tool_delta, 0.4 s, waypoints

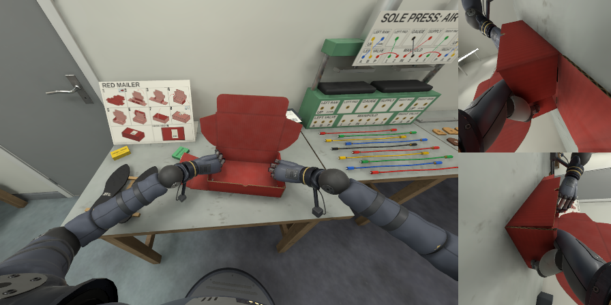R 206 514 383, 8 71 70, -99 -3 14, 4, tips 8 38 122, 20 56 124, 4 58 124, -12 58 121, -28 59 109. L -56 491 438, 13 41 90, -99 1 13, 0, tips 13 -42 123, 21 -53 126, 5 -53 124, -14 -48 121, -28 -49 110. Base. Head 6 46. Camera 544, 0 72 70, 100 0 0

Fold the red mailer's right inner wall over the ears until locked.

R514502516497497497497t511529487i500487495m500494497r500497499l500497500 L521499504500506501501t506471485i498521491m500508496r502505498l500500500 B500500500
